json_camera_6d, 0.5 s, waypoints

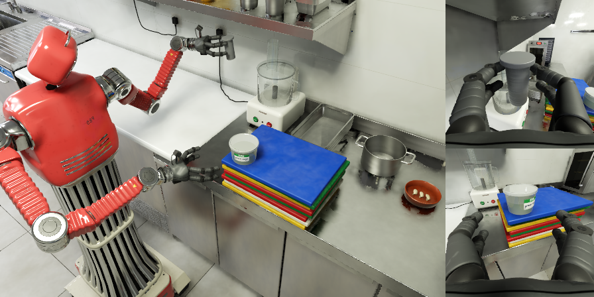R -63 52 1355, 84 -23 49, 54 52 -67, 122, tips 19 -70 146, 18 69 147, -18 69 147, -18 -69 147. L 19 -466 1640, 94 12 -31, -31 63 -71, 38, tips 18 23 147, 18 -31 150, -18 -39 146, -18 39 146. Camera 1117, -4 -77 -64
{"right": {"position": [-0.063, 0.052, 1.355], "rotation": [0.102, -0.825, -0.556, 0.536, 0.516, -0.668], "gripper": 0.122, "thumb": [0.019, -0.070, 0.146], "index": [0.018, 0.069, 0.147], "middle": [-0.018, 0.069, 0.147], "ring": [-0.018, -0.069, 0.147]}, "left": {"position": [0.019, -0.466, 1.640], "rotation": [-0.111, -0.769, -0.629, -0.311, 0.628, -0.713], "gripper": 0.038, "thumb": [0.018, 0.023, 0.147], "index": [0.018, -0.031, 0.150], "middle": [-0.018, -0.039, 0.146], "ring": [-0.018, 0.039, 0.146]}}

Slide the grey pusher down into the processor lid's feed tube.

{"right": {"position": [-0.062, 0.053, 1.355], "rotation": [0.103, -0.825, -0.556, 0.535, 0.517, -0.668], "gripper": 0.122, "thumb": [0.018, -0.069, 0.146], "index": [0.018, 0.070, 0.147], "middle": [-0.018, 0.069, 0.147], "ring": [-0.018, -0.069, 0.146]}, "left": {"position": [0.076, -0.528, 1.615], "rotation": [-0.338, -0.758, -0.557, -0.201, 0.637, -0.745], "gripper": 0.023, "thumb": [0.019, 0.019, 0.146], "index": [0.018, -0.026, 0.149], "middle": [-0.018, -0.039, 0.146], "ring": [-0.018, 0.039, 0.146]}}
